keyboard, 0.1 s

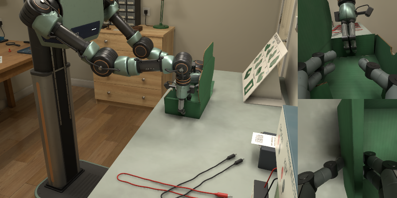R 153 570 1165, 10 96 25, 36 -26 90, 11, tips 0 -12 143, 12 16 146, -12 16 146. L 204 528 1310, -26 10 -96, -94 19 28, 38, tips 0 27 145, 12 -26 146, -12 -28 147. Base. Camera 601, 0 41 91, 100 0 0

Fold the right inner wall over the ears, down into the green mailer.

R> s1 x11 thumb 0 2 -1 index 0 -2 0 middle 0 -2 0 L> d1 r2 x1
